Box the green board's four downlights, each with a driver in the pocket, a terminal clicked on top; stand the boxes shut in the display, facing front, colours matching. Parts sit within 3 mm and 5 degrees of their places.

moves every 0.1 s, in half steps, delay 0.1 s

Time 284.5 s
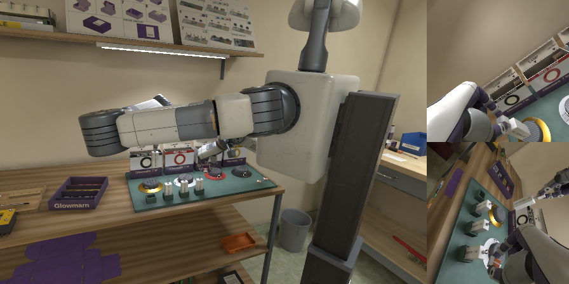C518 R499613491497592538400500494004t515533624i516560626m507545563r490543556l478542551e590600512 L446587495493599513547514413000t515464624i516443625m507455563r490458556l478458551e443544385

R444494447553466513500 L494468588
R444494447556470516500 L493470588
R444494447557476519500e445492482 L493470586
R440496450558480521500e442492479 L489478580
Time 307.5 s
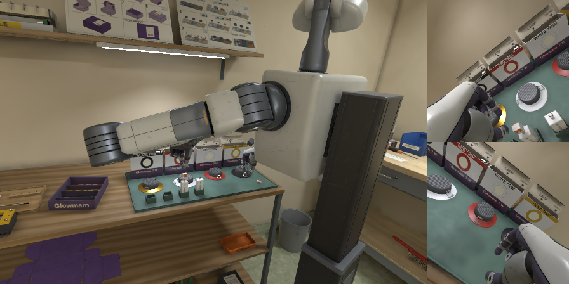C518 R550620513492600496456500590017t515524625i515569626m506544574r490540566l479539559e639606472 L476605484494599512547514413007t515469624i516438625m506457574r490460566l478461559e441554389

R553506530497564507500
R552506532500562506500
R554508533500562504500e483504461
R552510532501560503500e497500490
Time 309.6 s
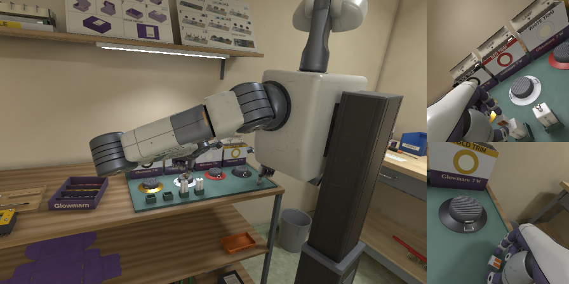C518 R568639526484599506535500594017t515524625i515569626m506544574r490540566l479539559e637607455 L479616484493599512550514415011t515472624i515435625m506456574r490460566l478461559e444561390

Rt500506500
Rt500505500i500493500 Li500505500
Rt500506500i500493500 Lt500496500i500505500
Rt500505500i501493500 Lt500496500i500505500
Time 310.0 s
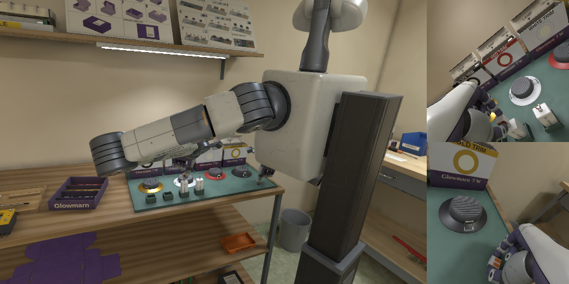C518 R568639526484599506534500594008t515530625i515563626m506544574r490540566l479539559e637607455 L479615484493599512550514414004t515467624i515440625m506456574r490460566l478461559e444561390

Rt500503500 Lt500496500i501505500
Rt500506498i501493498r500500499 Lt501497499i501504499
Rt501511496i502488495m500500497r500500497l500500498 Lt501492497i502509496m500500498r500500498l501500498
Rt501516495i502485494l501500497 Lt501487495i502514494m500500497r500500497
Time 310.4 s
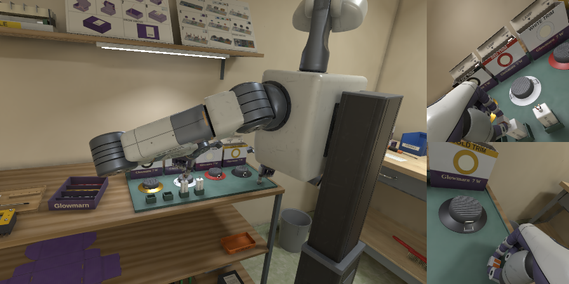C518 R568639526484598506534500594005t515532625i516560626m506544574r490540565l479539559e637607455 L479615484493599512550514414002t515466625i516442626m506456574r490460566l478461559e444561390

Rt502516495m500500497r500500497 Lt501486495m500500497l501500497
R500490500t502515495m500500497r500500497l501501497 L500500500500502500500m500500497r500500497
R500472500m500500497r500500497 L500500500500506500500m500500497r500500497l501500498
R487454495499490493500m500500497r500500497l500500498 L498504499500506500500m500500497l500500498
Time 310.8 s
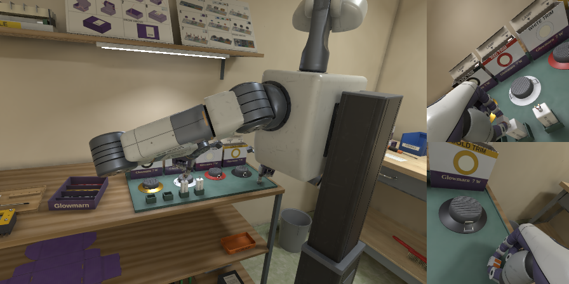C518 R568638526484598506534500594004t515532624i516559626m506544570r490540561l479540556e637607455 L479615484493599512549514414000t515465624i516443625m506456570r490460562l479461556e444561390

R468446483496474483500m500500497r500500497l500500498 L498508499m500500497r500500497l500500498
R449450473494458472500 L498510499
R437462468495448465500m500500497r500501498l500501498e453516569 L498510499m500500497r500499497l500499498
R432472466498446462500e447512571
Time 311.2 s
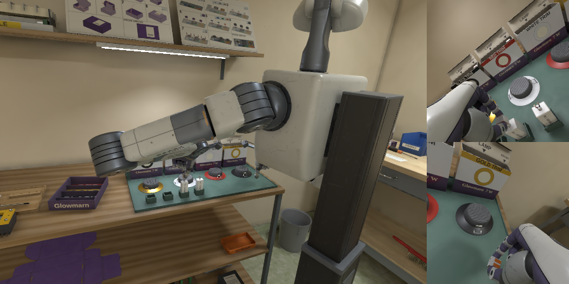C518 R562628522496600501516499599004t515532624i516559626m506545567r490540558l479540553e632609461 L479616484493599513547514413000t515464624i516443625m506456567r490460559l479461554e444561389

R434480465500446463500m500500497l500501498e446510564 Lm500500497l500499498
R443484466501450466500r499501499e451506551
R453486472502458473500 Lm500499498r499499499l500499499
R469490481503470482500
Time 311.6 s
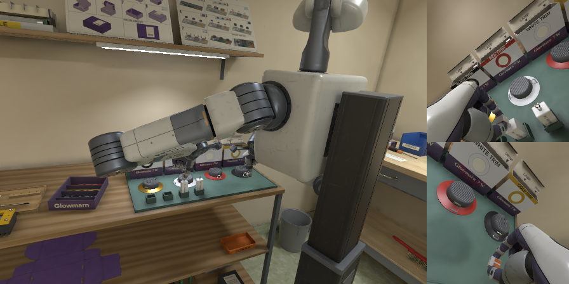C518 R551624515519598504481500598004t515532624i516559626m506545564r490541557l478541551e622611474 L479616484493599513547515413000t515464624i516443625m507456564r490459557l478459552e444561389

R484496491r500501499l500501500
R496500498501496498500 Lt502488496r500498499
hold
hold
hold
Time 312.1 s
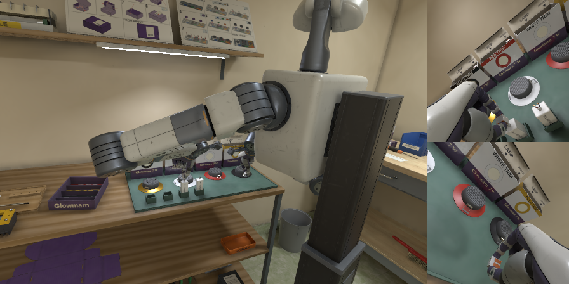C518 R548623514524597508471499596004t515532624i516559626m506545563r490542556l478542551e619611477 L479616484493599513547515413000t515464624i516443625m507455563r490457556l478459551e444561389

hold
R497502501
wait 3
L499514497t503478491i504523490m500500501r500500501
L499522497500498500500t505467484i507533482
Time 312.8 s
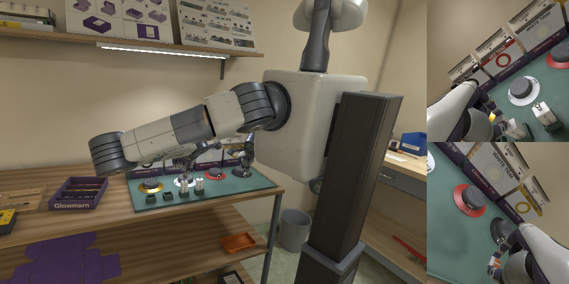C518 R548623514524597508471499596004t515532624i516559626m506545563r490542556l478542551e619611477 L479616484493599513547515413000t515464624i516443625m507455563r490457556l478459551e444561389

L497528497t505466482i507535479
L497532497498496499500i507536479m500500499
L496534498t505467482r500500499
L496534498
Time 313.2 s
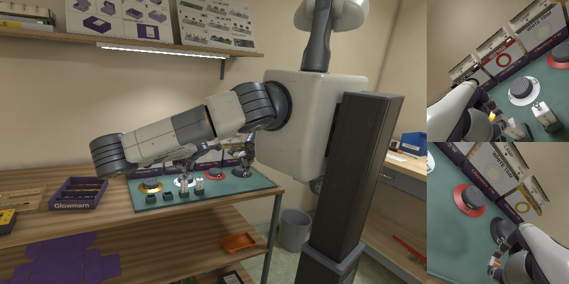C518 R548623514524597508471499596004t515532624i516559626m506545563r490542556l478542551e619611477 L479617484493599515548516414000t514462623i516442625m507455563r490457557l478459551e444562389

L494534498
L494532498
L494522498e498498504
L497512497496502500500
L496506498
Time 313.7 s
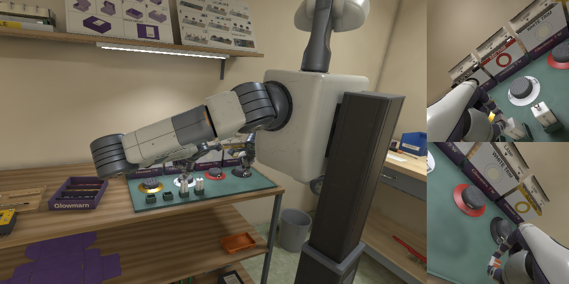C518 R549623513524597508471499596004t515532624i516559626m506545563r490542556l478542551e619611477 L479617484493599514548516414000t514461622i516442625m507455563r490457556l478459551e444562389

L498502499496502498500
L498502499
hold
hold
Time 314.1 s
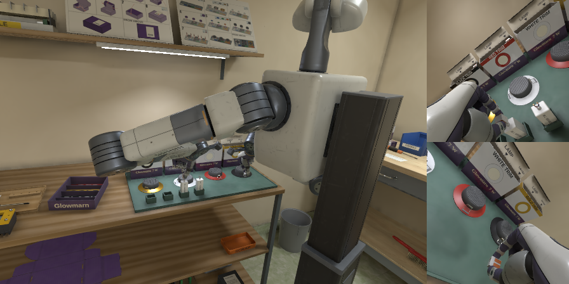C518 R548623514524597508471499596004t515532624i516559626m506545563r490542556l478542551e619611477 L479617484493599513547514413000t514462622i516442625m507455563r490457556l478459551e444560389

L498502499t503482493i504520492
L498500499t500499500i500501500
L500496500t500502500i499498500
L500494500t499503500i497496500
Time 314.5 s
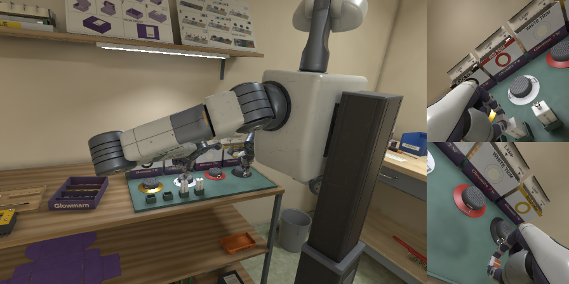C518 R548623514524597508471499596004t515532624i516559626m506545563r490542556l478542551e619611477 L479616483493599513547514413001t515463623i518441626m507455563r490457556l478459551e444560389

L501494503500502500500i499498499
Li499499499
Lt500502500m500500502r500501502l500501501
Lm500501503
R500500500 Lt500502501m500500504r500503503l501502503
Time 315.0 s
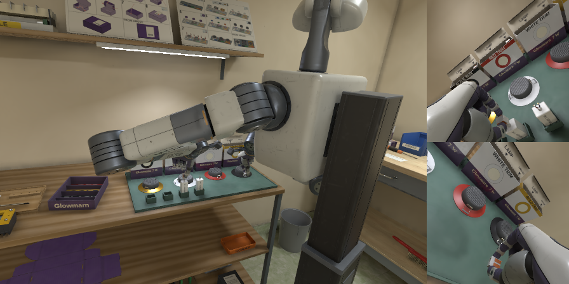C518 R548623514524597508471499596004t515532624i516559626m506545563r490542556l478542551e619611477 L479615484493599513547514413004t514466623i516438625m507455563r490457556l478459551e443560389

Lt501502501m500499504r500501506l501501505
Lt501499502i500503501m500501509r500501508l501501507
Lt501498501
Lt500496500i500505500
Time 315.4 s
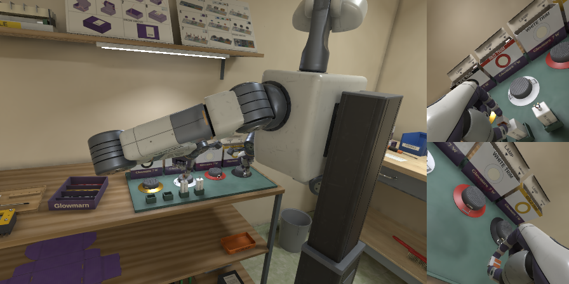C518 R548623514524597508471499596004t515532624i516559626m506545563r490542556l478542551e619611477 L479615484494599513547514413006t514468624i516438625m507455569r490460563l479461557e443560389

Lt500495500i500507500
Lt500499500i500504500
Lt501495498i501507497m500500499r500500499l500500499
Rt503515495i502487495r500501500 Lt502489496i502512495m500500497r500500497l500500497
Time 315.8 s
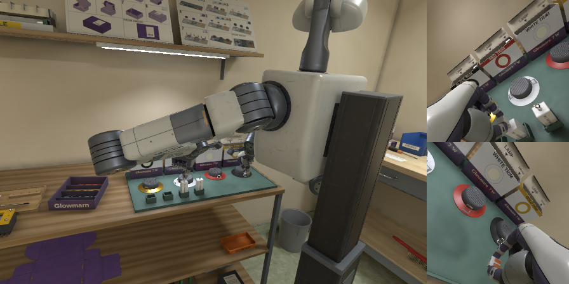C518 R548623514524597508471499596004t515532624i516559626m506545563r490542556l478542551e619611477 L479615484494599513547514413002t514466625i516442627m507457574r490460566l479461560e443560389

Lt502484495i503514494l501500497
R491496494500488500500 L500490500m500500497r500500497
R476492484501466498500e503500497 L500472500m500500497r500500497l501499497
R463488474502446496500e503500497 L501450503m500500497
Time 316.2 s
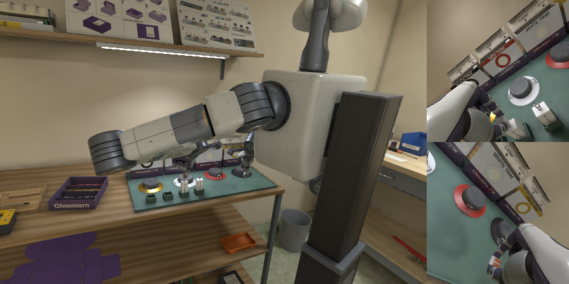C518 R548623514524597508469500595004t516533624i516560625m506545563r490543556l478542551e619611477 L479615484494599512547514413000t515465624i517443626m507457571r490460563l479461557e443560389

R458486470502438494500 L503430508m500500497r500500497l500500498
R460484471504438495500 L511424522m500500497r500500497l500500498
R463486474507440494500 L522426541
R463488474507438494500 L536436564m500500497r500499498l500499498e500486591
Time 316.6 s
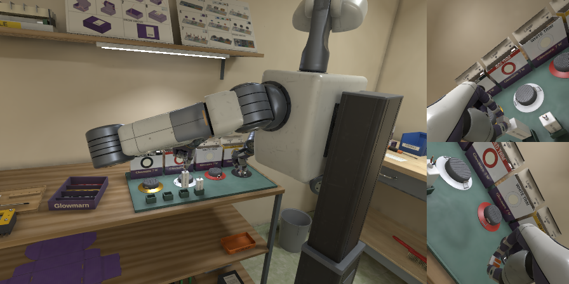C518 R540620509522596519436500577004t516533624i516560625m506545563r490543556l478542551e619610479 L480603485494599513547514413000t515465624i517443626m507456567r490460559l479460554e442556392

R463488474509440493500 L547448582e509490611
R464488472514440493500 L550460594e523496624
R462486472518440492500 L555468598t502486495m500499498r499499499l500499499e532500623
R463486470520442493500t501514496i503485495 L556472601e540496620
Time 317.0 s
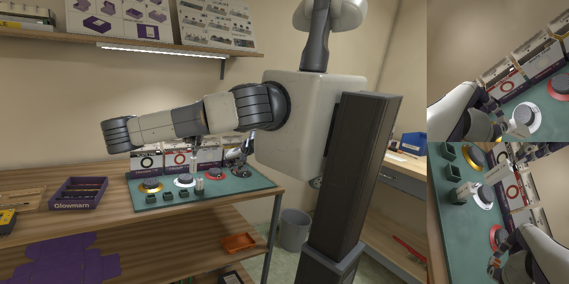C518 R532618504517593533411500545004t516533624i516560625m506545563r490543556l478542551e620608487 L488593500494599512547514413000t515465624i517443626m507456565r491459558l479459552e444554412

R461486469524444495500 L558472601e547492614
R461488469528446496500 L556472601r500499499e552488605
R459488468532448500500 L557472599e557486599
R460488466536452502500 L555472598e560484591
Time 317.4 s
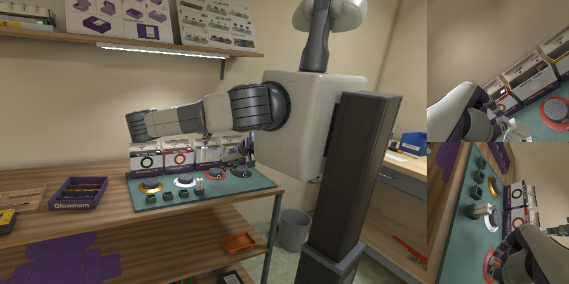C518 R524615499504585552400500508004t516533624i517559626m506545563r490543556l478542551e618606495 L499587519494599512547514413000t515464624i517443626m507455563r490458557l478459551e453552435

R460488466541456506500 L555472598e566482587
R456488465544460509500 L554472602e570478582
R453488466549466513500 L552474601e574476578
R449490466552470517500 L544478598e571464570
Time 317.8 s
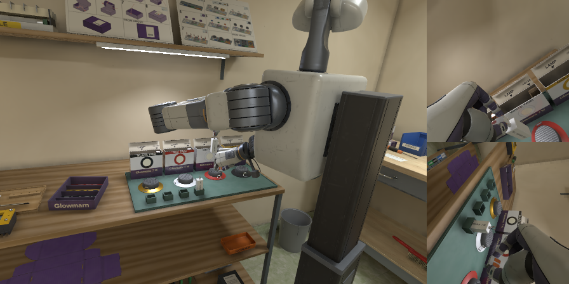C518 R515612494483568572403500478004t516533624i517559626m506545563r490543556l478542551e615604500 L510582538494599512547514413000t515464624i517443626m507455563r490458556l478459551e466549452

R446494469553476519500 L533482593e564448560
R442502479552482521500 L516488584e552440547
R438512494551488523500 L499496573e541456532
R445524503540492518500 L487506558e532478522
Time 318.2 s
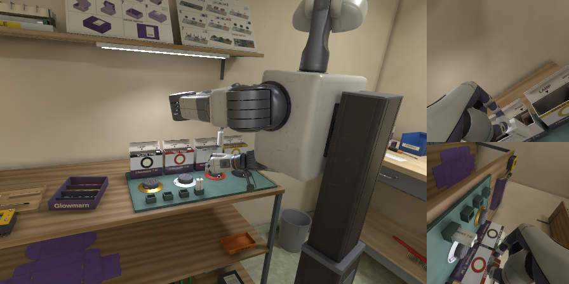C518 R504609488464537586408500462004t516533624i517559626m506545563r490543556l478542551e611604500 L517578557493599512547513413000t515464624i517443626m507455563r490458556l478459551e479540464

R463532507522494509500 L486516540t503486495r500499499
R483528506 L489516521
R495516502 L494510509
hold
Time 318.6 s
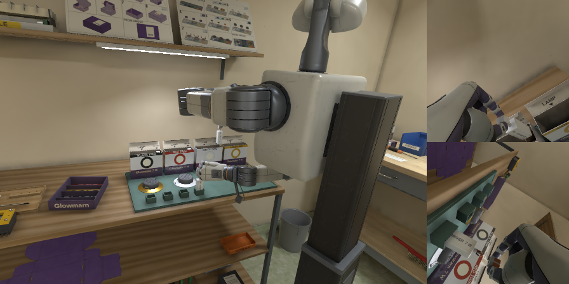C518 R496614490459517589409501458004t516533624i517559626m506545563r490543556l478542551e607605500 L515580566494599512547514413000t516464624i517443626m507455563r490457556l478459551e484537468

hold
R500500500 L498500499
hold
hold
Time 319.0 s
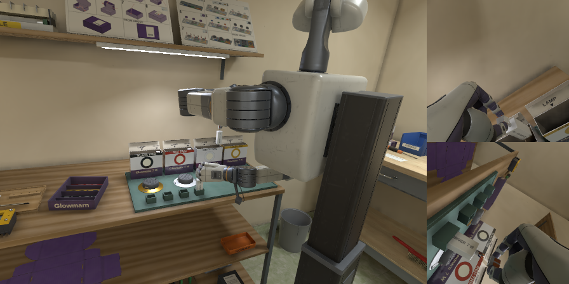C518 R496614489458517589409501458004t516533624i517559626m506545563r490543556l478542551e607605500 L515581566494599512547514413000t516465624i517443626m507455563r490457556l478459551e484538468

hold
R500504500498500499500 L499506502497498501500
R501510498496500498500 L500514504495494502500
R501514498 L500522504
R501514498 L503524503497498501500
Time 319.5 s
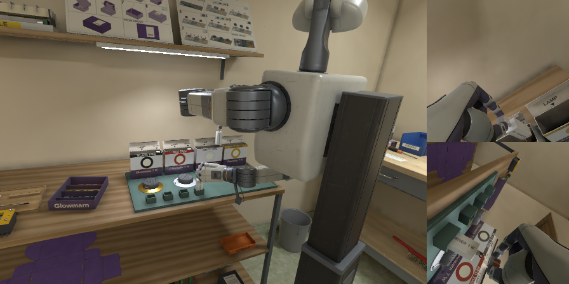C518 R495615489458518589409501458004t516533624i517559626m506545563r490543556l478542551e607605500 L515582566493599511548513413000t516465624i517443626m507455563r490457556l478459551e486538468

R500512500 L504520502
R498512499 L506516502
L506518502
L502526501
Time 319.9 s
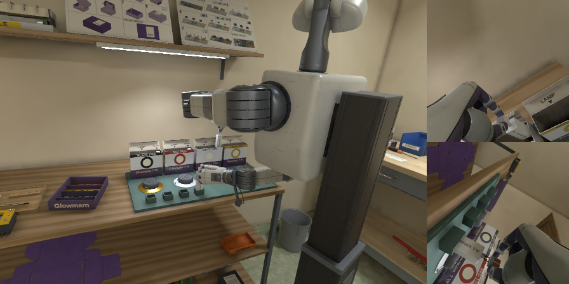C518 R495618489459519589409500458004t516533624i517559626m506545563r490543556l478542551e608605499 L516586567492599510549512413000t516465624i517443626m507455563r490457556l478459551e488540469

L500546500
L498566499
L498582499e510538496
L498582499e512534496
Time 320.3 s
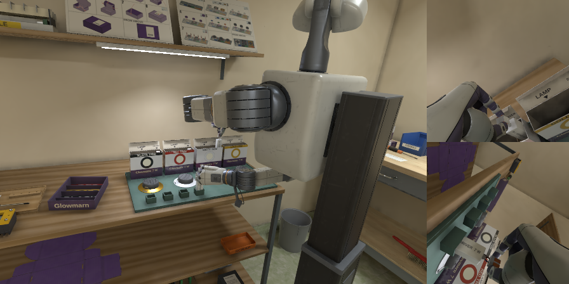C518 R495618489458519589409500458004t516533624i517559626m506545563r490543556l478542551e608605499 L516594567492599510549512413000t516465624i517443626m507455563r490457556l478459551e489544468

L500562500
L500538500
L500516500
hold
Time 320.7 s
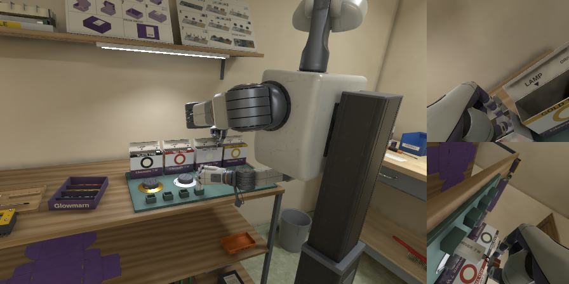C518 R495618489459519589409500458004t516533624i517559626m506545563r490543556l478542551e608605499 L516607567492599510549512413000t516465624i517443626m507455563r490457556l478459551e491550468

hold
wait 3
R503500499
hold
hold
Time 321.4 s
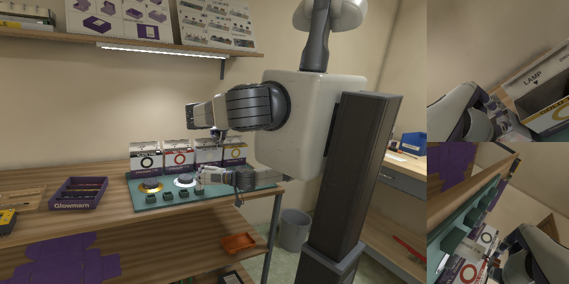C518 R496618489459519589409500458004t516533624i517559626m506545563r490543556l478542551e608605499 L516607567492599510549512413000t516465624i517443626m507455563r490457556l478459551e491550468

R500500500
hold
hold
R500498500t501507498i500493498 Lt502493498i500507498
Rt501500500i500499500 L500498500t499500500i500501500
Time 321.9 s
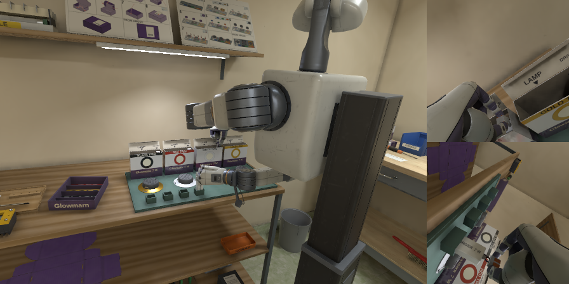C518 R496618489459519589409500458004t516533624i517559626m506545563r490543556l478542551e608605499 L516607567492599510549512413000t516465624i517443626m507455563r490457556l478459551e491550468

R500498500t500498500i500502500 Lt500502500i500498500
Rt500496500i500504500 L501494498t500504500i500496500
Rt499495500i499506500m500500502r500499502l500499501 L502476494
R502498496i499505500m500499505r500498504l501498505 L498456488i500497500m500500501r500500501
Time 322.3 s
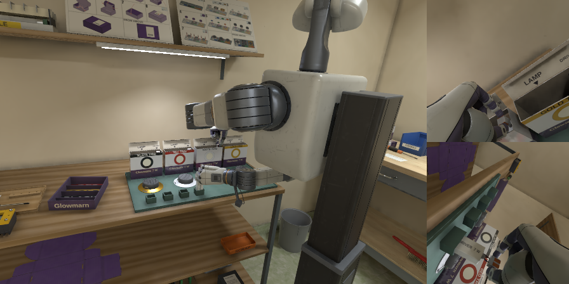C518 R496618489459519589409500458009t516529624i516563626m506545563r490543556l478542551e608605499 L516607566492599510549512413005t516468624i517440626m507455563r490457556l478459551e491550468

R512490477498500499500t499499500m500499504r500499503l500499503 L479446472498502499500i499498500m500502504r500501502l501502503
R520480456494500500500m500499507r500499506l501498505 L456452454498506499500t499500500m500501507r500502506l500502505
R516462461475504492500e494508483 L434460439498508499500r500501504l500501504e404478450
R506448485456508486500i500499500m500500505r500499505l501499504e479504494 L423472430497510497500r500503504l500500502e400482438
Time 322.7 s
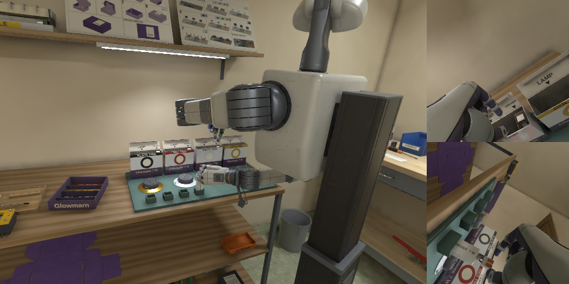C518 R498615484459522588409499458013t515527625i516567626m507543570r490541562l478540556e609606497 L511597560493599509547512412007t515469624i516437626m507457568r490459560l478461555e482547465

R494442510442510483500r500500502 L415480429497510497500m499500502r500502504l500500502e404486429
R488446525440512484500r500500502 L412488430497512497500m499500502e409492420
R485448533439516486500 L412490430496514498500m500500502e417490417
R485452533440520489500 L411490427496514498500m500500502r500499501l501500502e422486410
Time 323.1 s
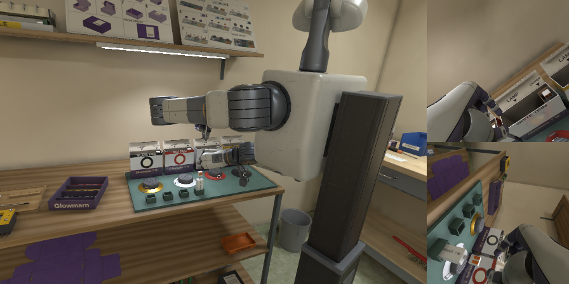C518 R498606486469557576406494466012t515527624i516566626m507543573r490541566l479539559e603606497 L494593547495599509540510409007t515469624i516437626m506457571r490461564l478461557e463544451

R484454534443526492500i499500499m500500501 L412488425496512498500m500500502r500499501
R484456534445530493500 L412488425497512497500m500500502r500499501
R483458536448536496500e434484503 L412490425494514498500r500500501l500500501
R484458534451540499500e438468535 L411490427494514498500
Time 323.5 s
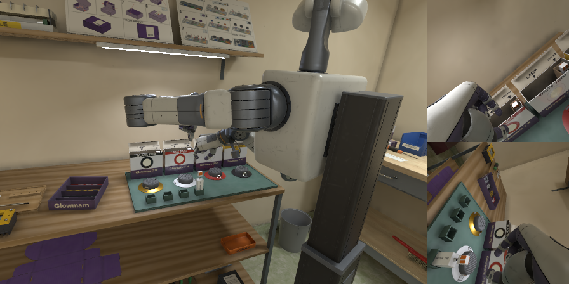C518 R495598492484584552401490486012t515527624i515566625m507543574r490540566l479539559e592605495 L477591532497600507532508406007t515469624i516437626m506457574r490460565l479461559e449542434

R486460535455546504500e448458554 L412488430496514498500
R487460538461550506500e454454555 L410488429496512498500
R488464534467552508500e464456552 L413488426496512498500
R492470531470556510500e471458551 L412488425496512498500
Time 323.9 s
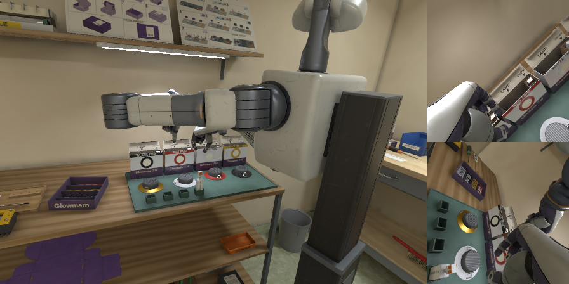C518 R493591498494596529403487521012t515527624i515566625m507543574r490540566l479539559e581598503 L459589518498600504523505403007t515469624i516437626m506457574r490460566l479461559e441539415

R501496513476558512500e484472534 L412488425497514497500
R509520495480560511500e492498499 L411490427496512498500
R513538479485562511500e495522464 L413490428496512498500
R515540474487562510500 L416490429496510498500
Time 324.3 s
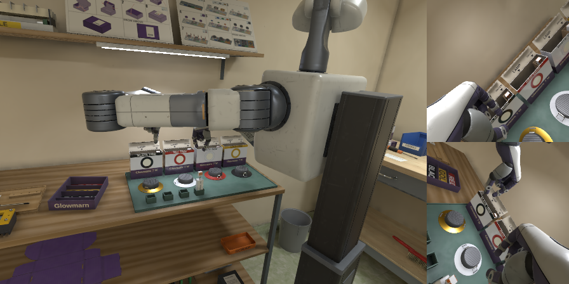C518 R493591499495599515420487558012t515527624i515566625m507543574r490540566l479539559e577593509 L442587504499600502515502401007t515469624i516437626m506457574r490460566l479461559e437536398

R513540473492562510500 L421490434498510499500
R512542477495562507500 L431492442498508499500
R509548482498554504500e492526434 L440492452498506499500
R506548490499540502500e500524442 L453494462498504499500
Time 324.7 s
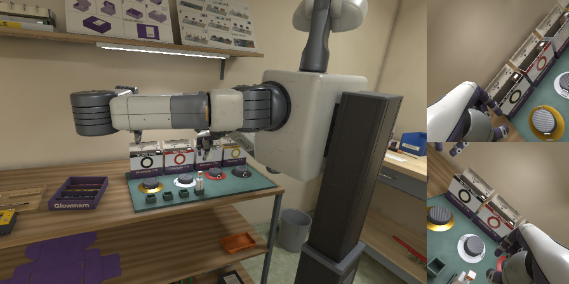C518 R496599494494599512452487586012t515527624i515566625m507543574r490540566l479539559e575599497 L427585491500600501509501400007t515469624i516437626m506457574r490460566l479461559e437534386

R504534495499522502500e505516461 L472496478
hold
R500502500500502500500
hold
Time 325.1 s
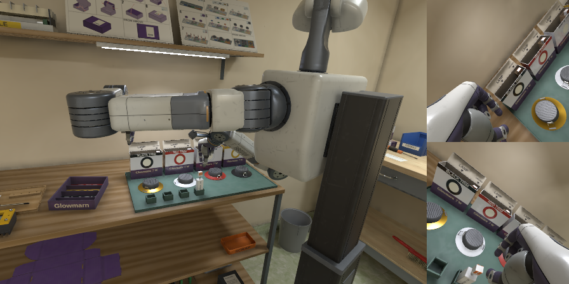C518 R496605493495599512464486592012t515527624i515566625m507543574r490540566l479539559e575602489 L422584487500600501508501400007t515469624i516437626m506457574r490460566l479461559e438534382

hold
Lt500501500i499498500m500500501
R500500500 Lt500510502i500487502m499499512
Lt500525503i501473502m498488533
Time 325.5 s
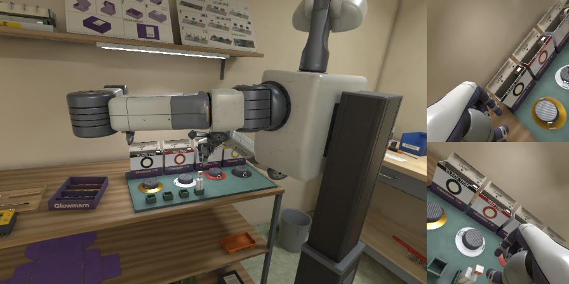C518 R496605493495599513464487592012t515527624i515566625m507543574r490540566l479539559e575602489 L422584487500600501508501400009t515470624i515436626m506457575r490460566l479461559e438534383

Lt500536499i505468499m498458546
Lt500532496i504472496m500446537
Li507484496m502454516
Lm502473502
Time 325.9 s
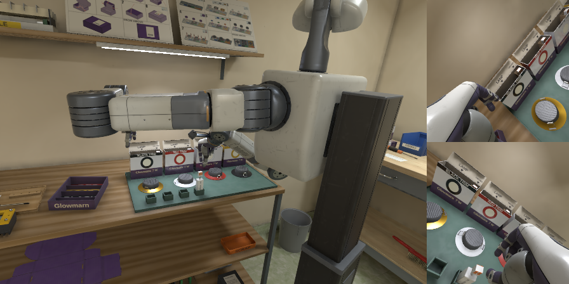C518 R496605493495599512464487592012t515527624i515566625m507543574r490540566l479539559e575602489 L422584487500600501508501400086t515507624i519400626m505411626r490460566l479461559e438534383

hold
hold
hold
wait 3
R494524493502490501500t500501500i500499500e513500516
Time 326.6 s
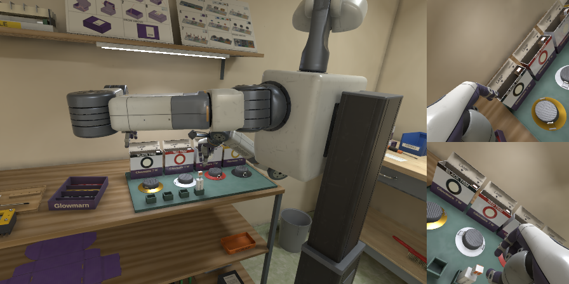C518 R496605493495599512464487592012t515527624i515566625m507543574r490540566l479539559e575602489 L422584487500600501508501400096t515512623i524398625m506394625r490460566l479461559e438534383

R489548489503480499500t500504499i501497500m500500499e527504519
R493560491t500501500i500501500m500501500e530508512
R496550494500492500500i500500501
R499528497
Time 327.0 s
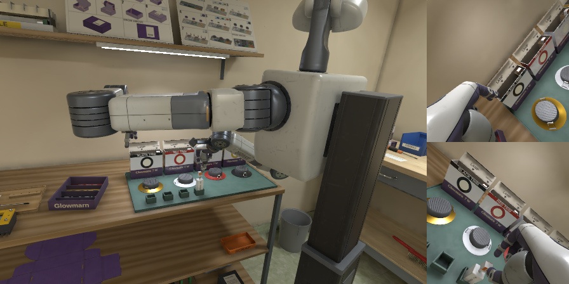C518 R495612492495599513456486589009t515530624i516565625m507543574r490540566l479539559e579602491 L422584487500600501508501400096t515512623i524398625m506394625r490460566l479461559e438534383

Ri500499500
R500502500
hold
hold
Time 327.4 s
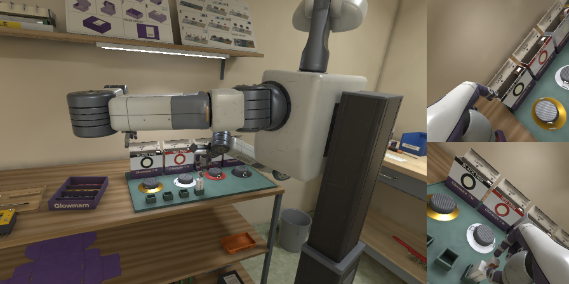C518 R495616491494599513456486588011t515529624i515565625m507544574r490540566l479539559e581603491 L422584487500600501508501400096t515512623i524398625m506394625r490460566l479461559e438534383

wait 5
Rt500505500i500495500
hold
Rt499505500i500495500
Rt500505500i501495500
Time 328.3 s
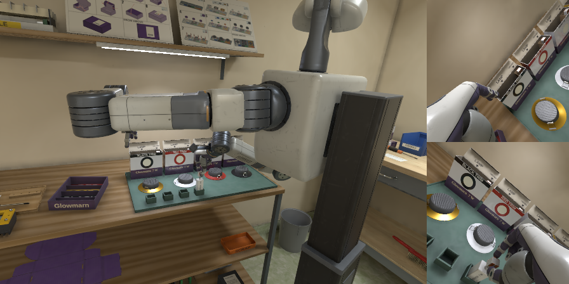C518 R495616491494599513456486588006t515532625i515562626m507544574r490540566l479539559e581603491 L422584487500600501508501400096t515512623i524398625m506394625r490460566l479461559e438534383

Rt500505500i501495500
Rt500501500i500498500
Rt501506498i501494498m500499499r500500499
Rt501511496i502489496m500500497r500500497l500500498
